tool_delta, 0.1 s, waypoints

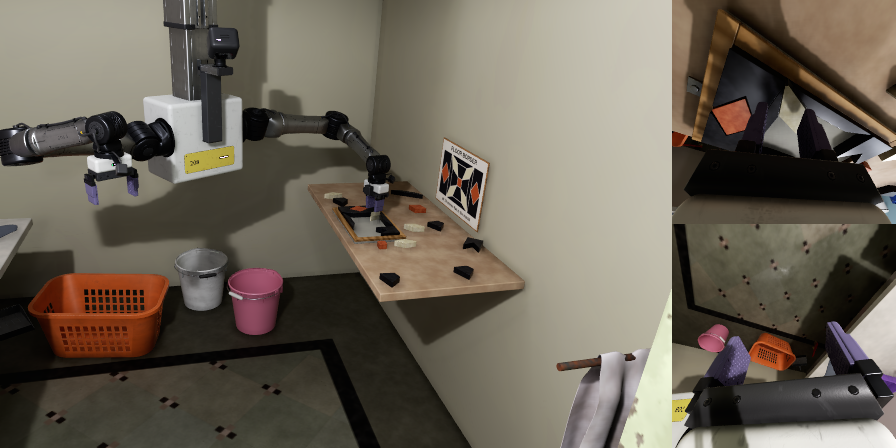R -544 505 1321, 0 100 0, -69 0 -73, 94. L 198 764 2020, 0 100 -1, 61 0 -79, 39. Base. Camera 1636, 2 39 92, 100 -6 0

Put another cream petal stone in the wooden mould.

R499500500 L501476492500500500507 B500500500
